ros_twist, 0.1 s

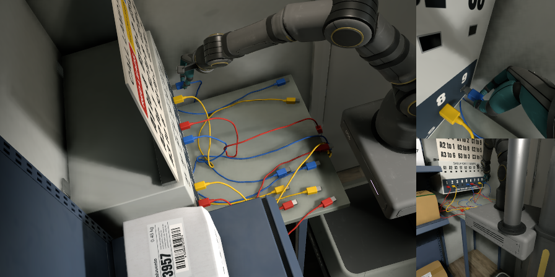R 548 -295 993, 43 9 -90, 9 -99 -6, 6, tips 14 26 104, 13 51 105, 6 38 54. Base. Camera 509 484 1883, 2 -55 -84, -96 23 -17

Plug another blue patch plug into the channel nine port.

twist: {linear: {x: 0.021, y: -0.005, z: -0.002}, angular: {x: 0.00, y: 0.00, z: 0.00}}
gripper: {position: 0.000}
thumb: {thumb_x: 0.000, thumb_y: 0.000, thumb_z: 0.000}
index: {index_x: 0.000, index_y: 0.000, index_z: 0.000}
middle: {middle_x: 0.000, middle_y: 0.000, middle_z: 0.000}
cmd_vel: {linear: {x: 0.000, y: 0.000}, angular: {z: 0.00}}
